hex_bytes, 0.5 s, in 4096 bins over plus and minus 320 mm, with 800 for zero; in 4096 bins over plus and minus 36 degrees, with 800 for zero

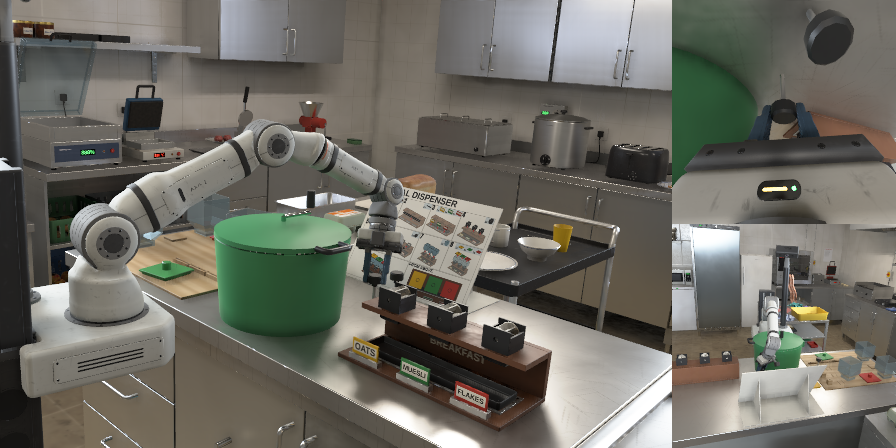R 126 546 1617, -10 91 -41, 97 -1 -25, 34. Base. Camera 641, 1 25 97, 100 -5 0

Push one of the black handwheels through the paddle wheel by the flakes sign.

6299327AF70FAF298BFFF800800800
